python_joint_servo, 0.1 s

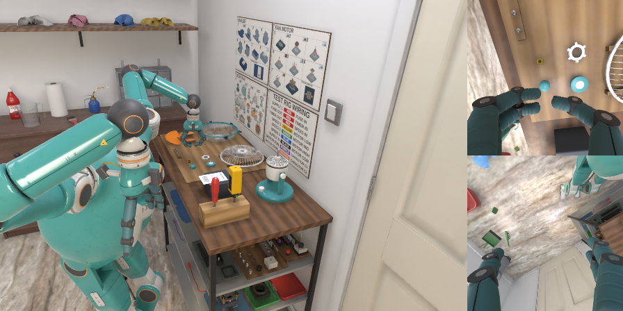R joints 6 113 45 109 126 -113 -51, 297 -380 380, 2 0 -100, 0 100 0, 126, tips 0 -75 146, 12 74 147, -12 74 147. L joints 85 147 -102 125 -77 66 10, 145 557 121, -3 -1 -100, 95 31 -3, 14, tips 0 17 129, 12 -14 130, -12 -14 130. Torso joints 463. Base. Camera 557 -901 821, -12 89 -44, 99 15 3
right.servo_j([0.113, 1.974, 0.781, 1.902, 2.194, -1.969, -0.886])
right.gripper.move(0.126)
right.move_thumb(0.000, -0.075, 0.146)
right.move_index(0.012, 0.074, 0.147)
right.move_middle(-0.012, 0.074, 0.147)
left.servo_j([1.490, 2.559, -1.777, 2.186, -1.343, 1.156, 0.173])
left.gripper.move(0.014)
left.move_thumb(0.000, 0.017, 0.129)
left.move_index(0.012, -0.014, 0.130)
left.move_middle(-0.012, -0.014, 0.130)
torso.move(0.463)
base.move(0.000, 0.000, 0.000)

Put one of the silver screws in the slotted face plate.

right.servo_j([0.115, 1.973, 0.783, 1.904, 2.195, -1.970, -0.883])
left.servo_j([1.270, 2.560, -1.783, 2.131, -1.249, 0.965, 0.069])
left.gripper.move(0.012)
left.move_thumb(0.000, 0.016, 0.130)
left.move_middle(-0.012, -0.014, 0.131)
